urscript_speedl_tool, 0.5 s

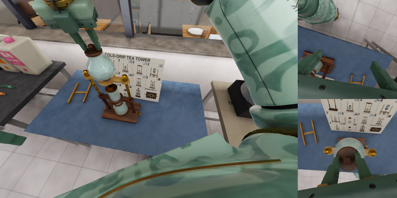R -190 169 327, -3 96 27, 100 0 9, 34. L -387 262 58, -1 100 1, -100 -1 7, 110. Base. Camera 635, 0 83 56, 100 0 0

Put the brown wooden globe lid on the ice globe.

speedl(in_tool([0.011, 0.004, -0.034, 0.00, 0.00, 0.00]), a=5) # right
rq_move(157) # right
speedl(in_tool([0.000, 0.000, 0.000, 0.00, 0.00, 0.00]), a=5) # left
rq_move(0) # left
set_base([0.000, 0.000, 0.000])
